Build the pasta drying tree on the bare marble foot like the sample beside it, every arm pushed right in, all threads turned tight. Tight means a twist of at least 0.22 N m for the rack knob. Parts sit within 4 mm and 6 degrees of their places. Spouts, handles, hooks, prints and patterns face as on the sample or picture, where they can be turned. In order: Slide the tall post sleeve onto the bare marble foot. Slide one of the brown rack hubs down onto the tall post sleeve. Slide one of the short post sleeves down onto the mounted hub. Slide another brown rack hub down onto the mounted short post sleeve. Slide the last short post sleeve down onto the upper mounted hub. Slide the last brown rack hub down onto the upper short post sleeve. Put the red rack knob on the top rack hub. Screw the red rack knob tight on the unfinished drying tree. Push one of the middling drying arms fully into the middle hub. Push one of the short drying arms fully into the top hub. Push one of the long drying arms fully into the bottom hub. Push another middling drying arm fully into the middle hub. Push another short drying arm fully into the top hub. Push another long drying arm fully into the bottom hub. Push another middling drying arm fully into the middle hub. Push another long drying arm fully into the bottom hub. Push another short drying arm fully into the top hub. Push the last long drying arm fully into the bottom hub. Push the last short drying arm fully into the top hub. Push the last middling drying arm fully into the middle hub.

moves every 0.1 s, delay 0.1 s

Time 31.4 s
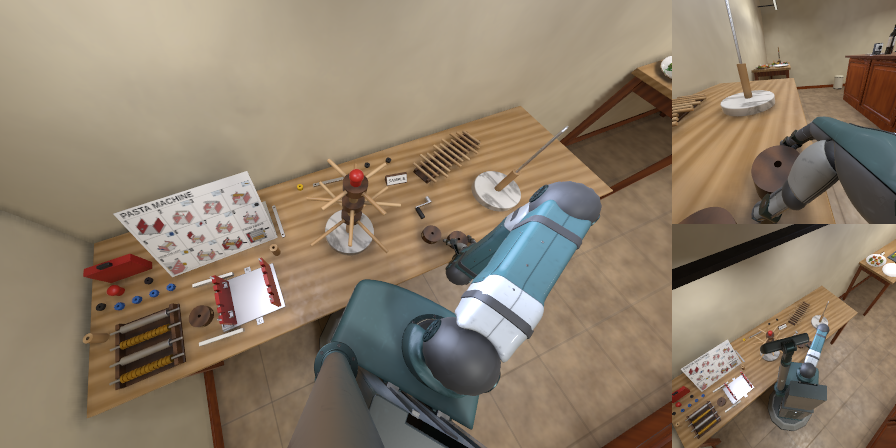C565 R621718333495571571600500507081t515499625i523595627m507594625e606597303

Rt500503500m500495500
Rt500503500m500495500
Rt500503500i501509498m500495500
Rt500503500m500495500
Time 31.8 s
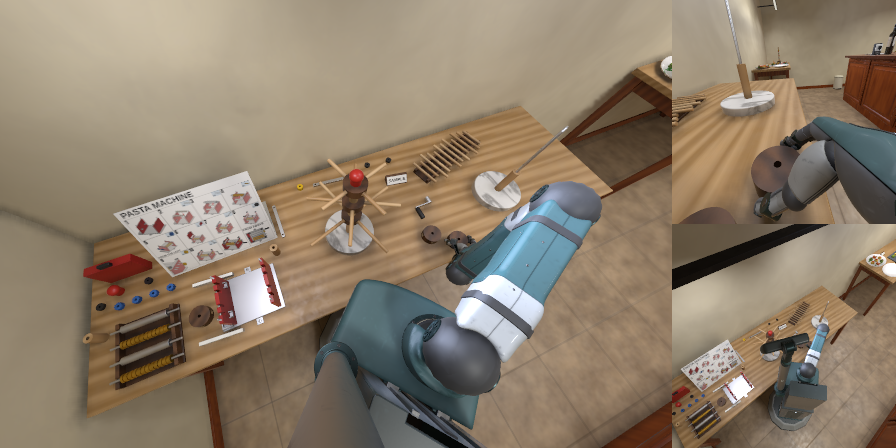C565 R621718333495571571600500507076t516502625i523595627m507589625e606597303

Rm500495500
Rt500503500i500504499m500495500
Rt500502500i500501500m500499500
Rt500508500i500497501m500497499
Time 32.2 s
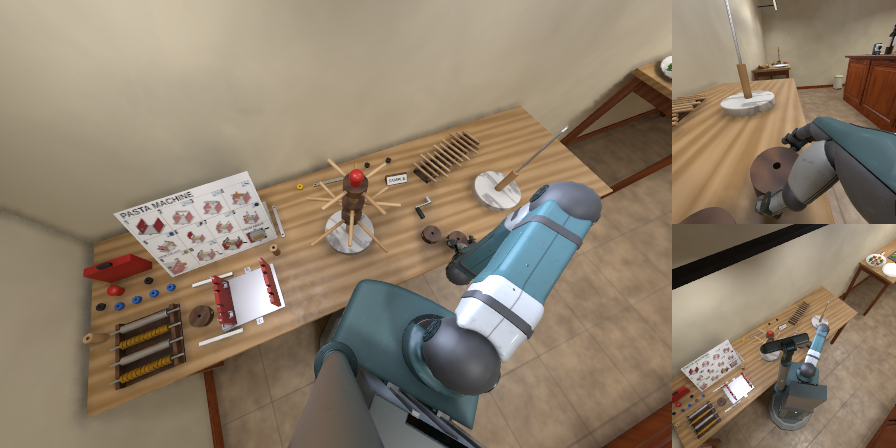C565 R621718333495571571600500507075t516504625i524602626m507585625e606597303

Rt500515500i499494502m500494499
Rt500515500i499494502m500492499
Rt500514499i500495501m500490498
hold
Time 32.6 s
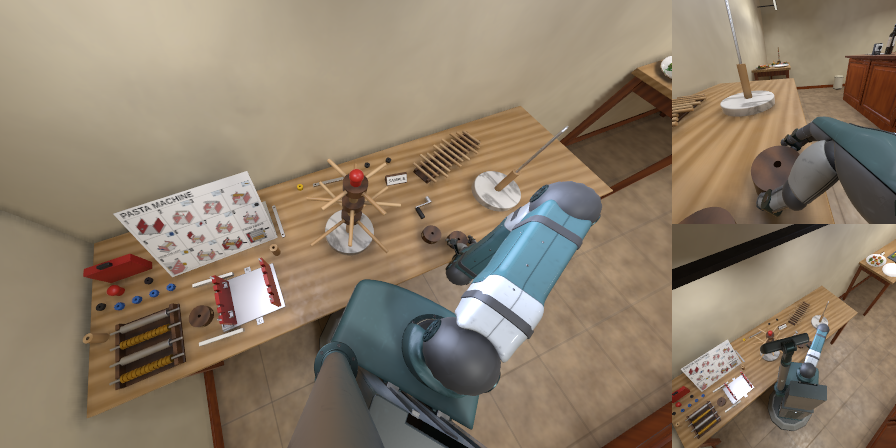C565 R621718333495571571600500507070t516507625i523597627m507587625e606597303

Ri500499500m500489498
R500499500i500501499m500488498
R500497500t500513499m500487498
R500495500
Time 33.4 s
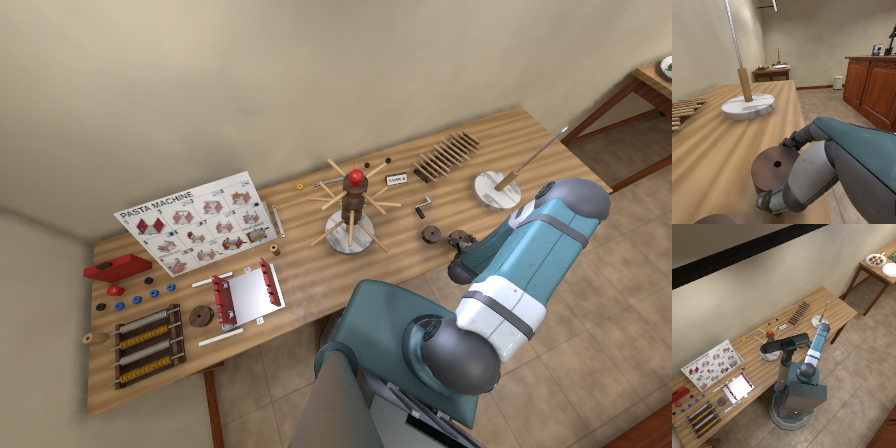C565 R621714333495571571600500507066t516507624i523590628m507586625e605593303

R500489501
hold
hold
R500500500
R500498500t499514500m500488499
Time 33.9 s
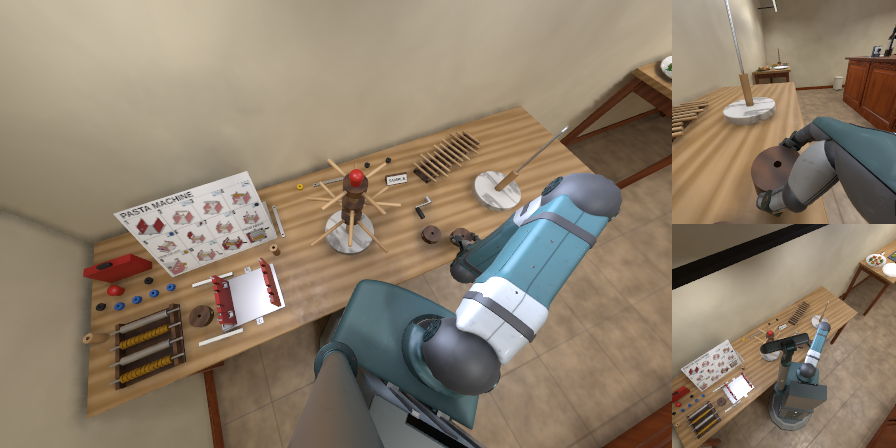C565 R621710333495571571600500507066t516507624i523590628m507586625e605588302

R501493501
R504486504
R510474511
R517464517
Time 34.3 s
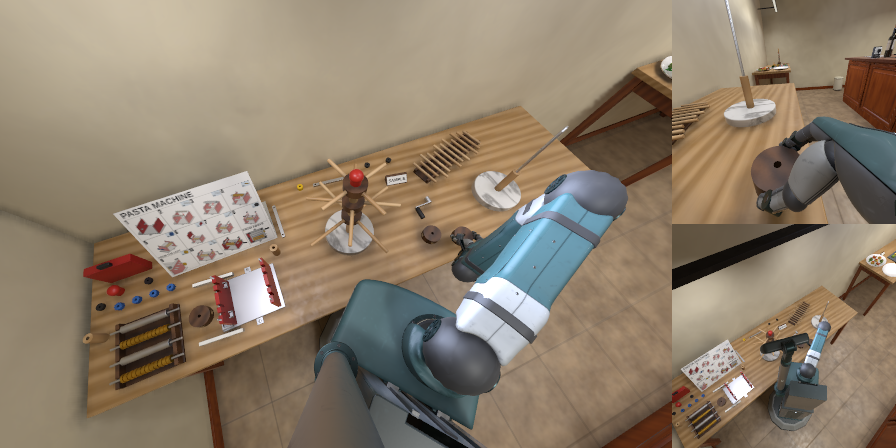C565 R623706335495571571600500507066t516507625i523590628m507586626e603581300

R522458522
R524456526
R525456527
R526456527500500499500
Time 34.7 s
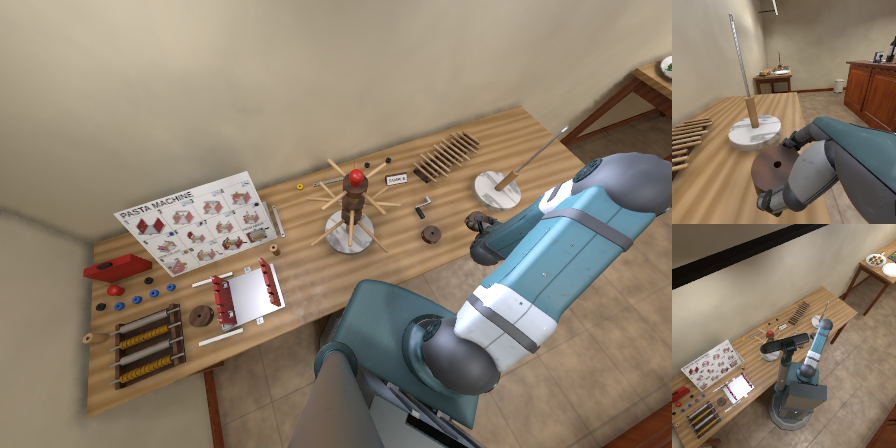C565 R631690344495571571600500507066t515507625i523590628m507586626e598567295

R525455525
R524454524
R523452524
R523452523
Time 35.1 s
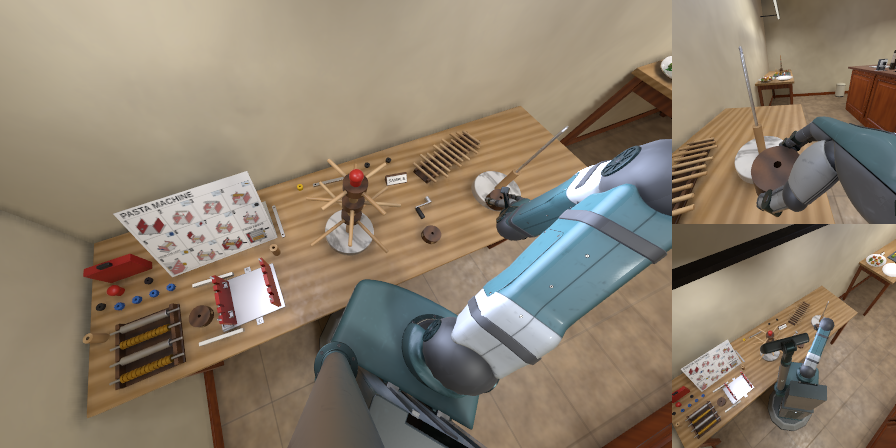C565 R642670355495571570600500507066t515507625i523590628m507586626e592555288

R522452522
R522451521
R523451522
R524453523501500499500
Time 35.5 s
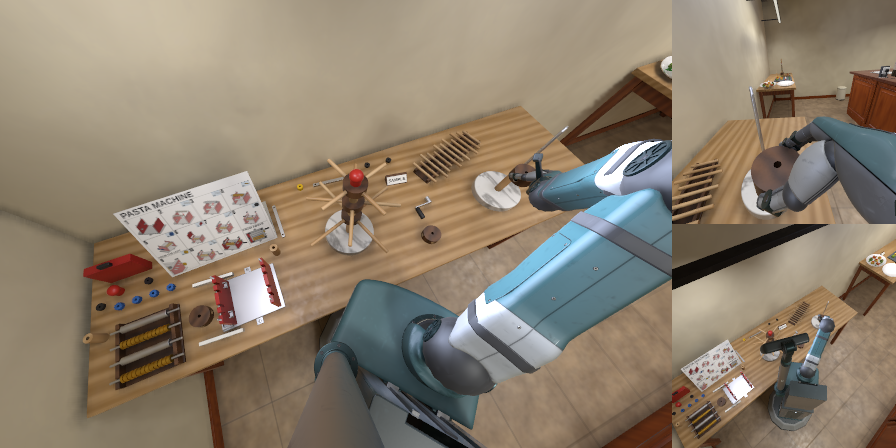C565 R652649365496571570600500507066t515507625i523590628m507586626e587547282

R525456525
R527458527
R530463531500501500500
R532470533
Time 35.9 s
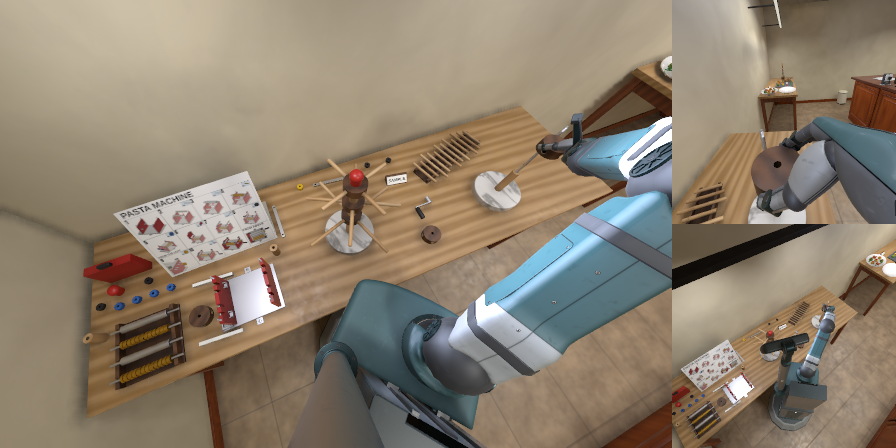C565 R663629376496571571600499506066t515507625i523590628m507586626e586546281

R531479533
R527488529500500500500
R518498520
R510503510
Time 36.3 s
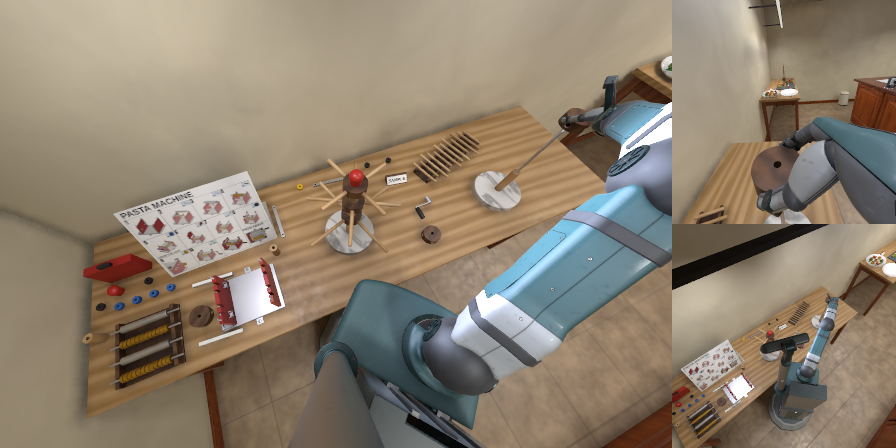C565 R676619390496571570600500506066t515507625i523590628m507586626e593555288

R504503503
R501501500
hold
hold
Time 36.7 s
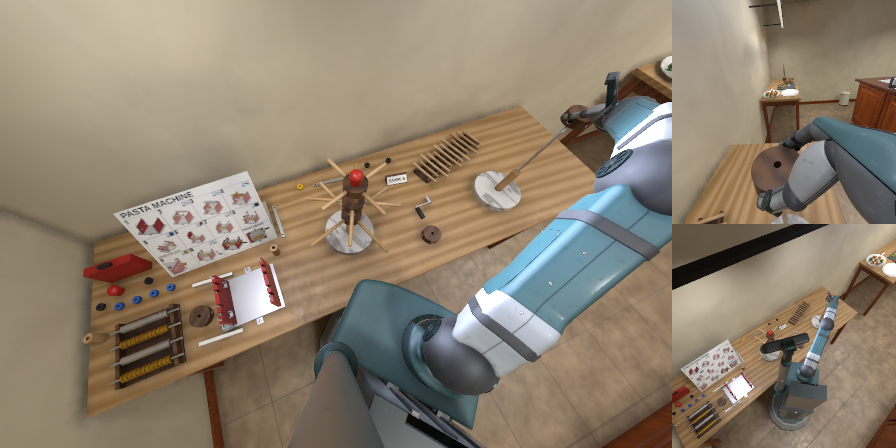C565 R679620393496571570600500506066t515507625i523590628m507586626e595559291

R500505500
R500509499
R500507499
R500504500500500501500
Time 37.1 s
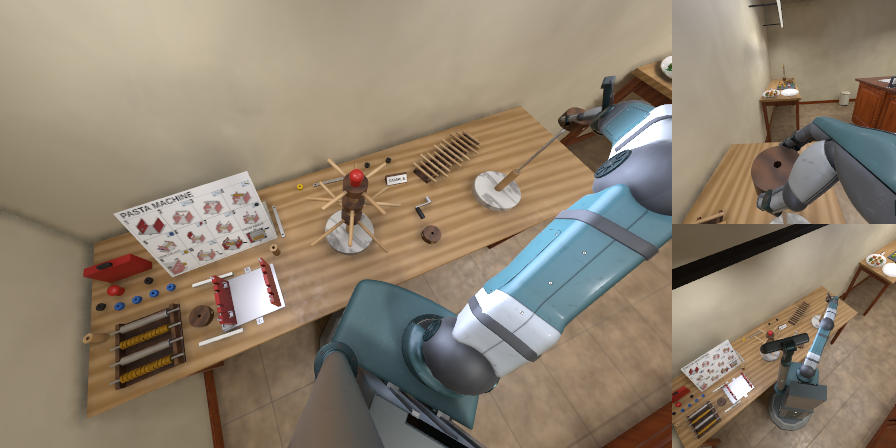C565 R679623393496571570600500506066t515507625i523590628m507586626e595559291

R500503500
R500503500
R500503500
R500504500
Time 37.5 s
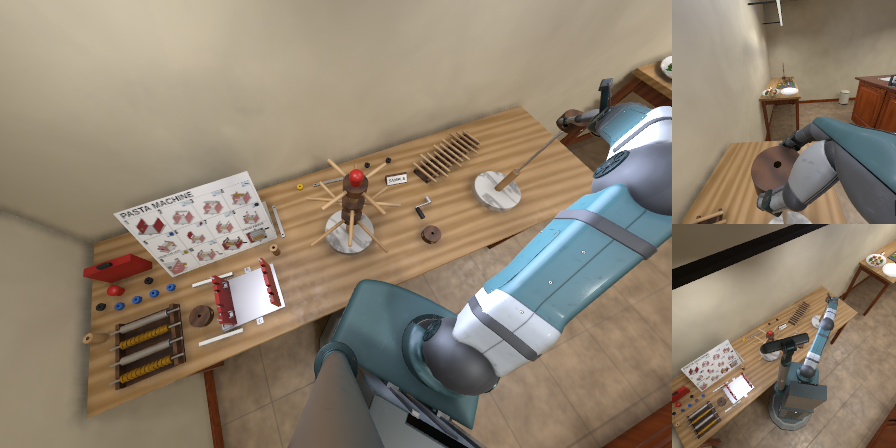C565 R679624393496571570600500506066t515507625i523590628m507586626e595560291

R500505500
R500504500
R500502499
hold
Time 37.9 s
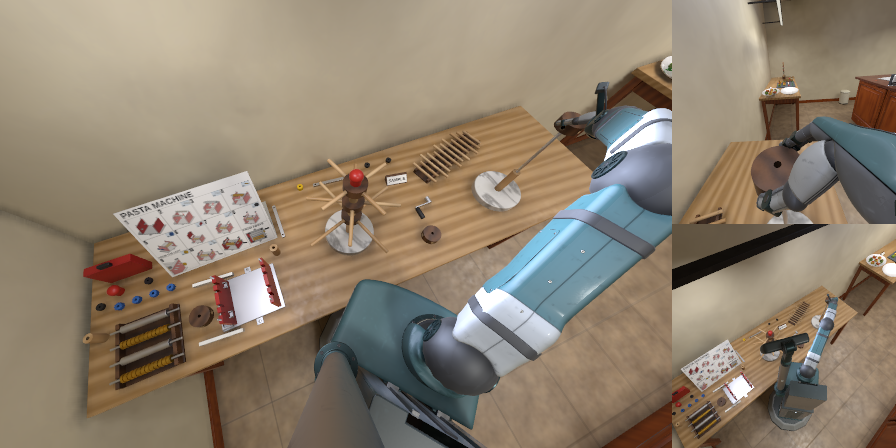C565 R679626393496571570600500506066t515507625i523590628m507586626e596561291

hold
hold
R500502500
R500505500
R500508500
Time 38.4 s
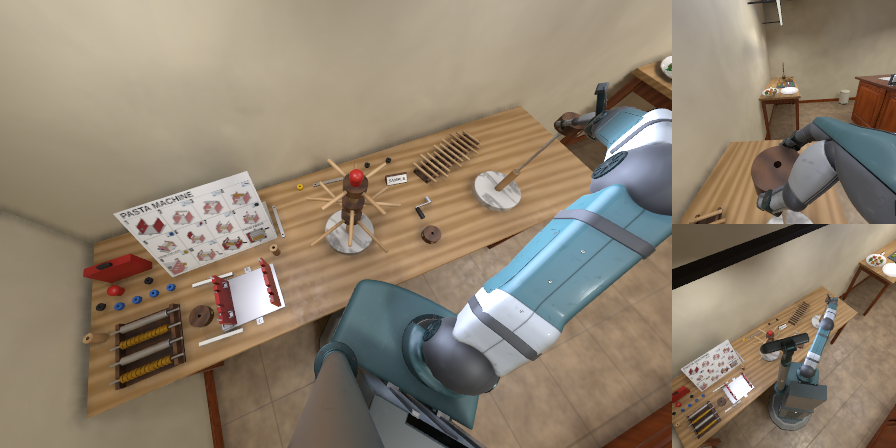C565 R679627393496571570600500506066t515507625i523590628m507586626e596561291

R500512500
R500526500
R500539500i501504499m499488498
R500545500
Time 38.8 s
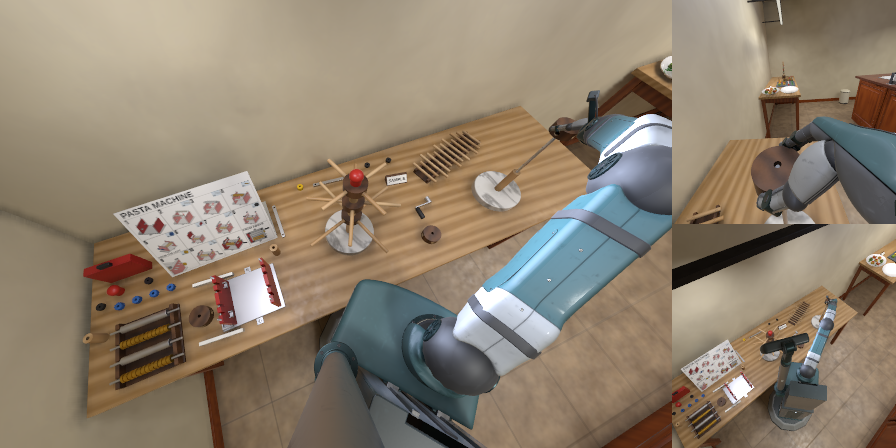C565 R679633393496571570600500506066t516507625i523590628m507586626e597563293

R500545500500500500500
R500545499
R500545499
R500545500
